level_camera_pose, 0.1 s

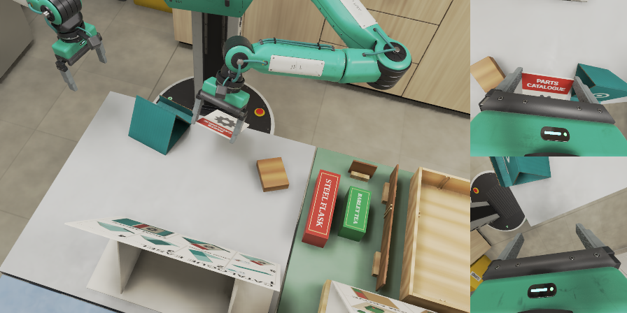R -349 883 851, 8 100 -5, -49 0 -87, 110. L -9 922 704, -25 89 -38, -88 -5 47, 104. Base. Camera 1053, 4 83 56, 100 -5 0
R413721463508600495451500413110 L498731426475589462412495547104 B500500500

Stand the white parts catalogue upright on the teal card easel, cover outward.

L488728433468583454415496552093
